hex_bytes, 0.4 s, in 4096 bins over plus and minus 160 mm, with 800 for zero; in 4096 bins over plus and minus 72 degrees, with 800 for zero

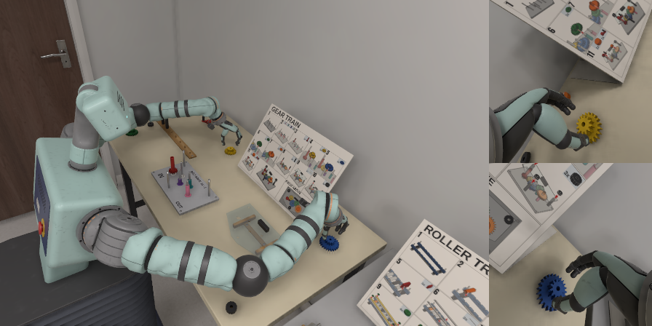R 337 757 683, 0 100 0, 86 0 51, 47, tips 13 10 105, 20 69 105, 5 69 106. L -9 756 1188, 0 100 -1, -98 0 -20, 47, tips 13 -9 105, 20 -69 106, 5 -69 106. Base. Camera 807, 4 59 81, 100 -7 0

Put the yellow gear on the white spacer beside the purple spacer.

80080080080080080069780080080080080080080080080080D80791E800800800B038007618008008A08008008AC801800800800
